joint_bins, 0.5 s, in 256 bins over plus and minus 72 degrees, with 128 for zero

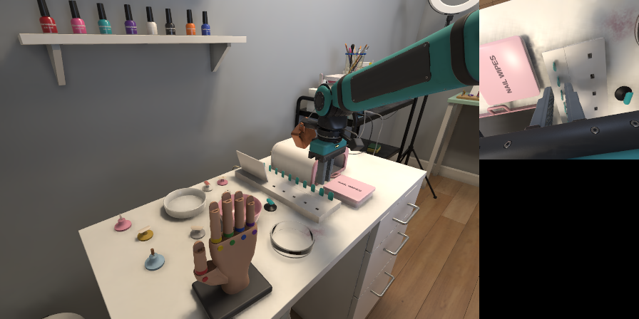R joints 29 22 91 0 68 -28, 747 -388 82, -1 0 -100, 3 100 0, 18. Camera 440 208 435, 68 -60 -42, -67 -74 -1

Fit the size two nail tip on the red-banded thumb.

128 128 128 128 128 128 42
